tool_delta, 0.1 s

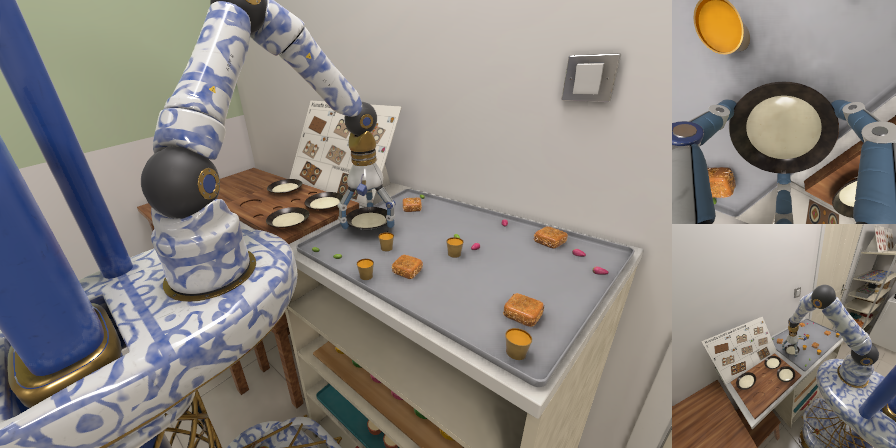R 38 422 838, 0 100 1, -78 -1 62, 113, tips 0 -65 147, 56 32 147, -55 32 147. Base. Camera 460, -5 46 89, 99 11 0

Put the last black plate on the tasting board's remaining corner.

R504529475500500499485t500508501i489493501m511494501 B500500500
